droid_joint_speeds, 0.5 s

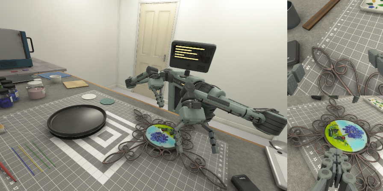R joints 74 11 -59 118 -110 68 18, 406 223 98, 12 83 -55, 99 -15 -1, 0. L joints 122 86 -106 127 -131 115 96, 441 538 73, 25 74 -62, 95 -31 1, 116. Torso joints 282. Camera 777 756 403, -41 -83 -39, -91 40 11

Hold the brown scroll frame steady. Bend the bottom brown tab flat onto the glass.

[-0.01, -0.09, -0.04, -0.05, -0.11, 0.02, 0.06, 1.00, 0.76, -0.18, -0.82, -0.13, 0.37, 0.02, 0.31, 0.00, -0.011]
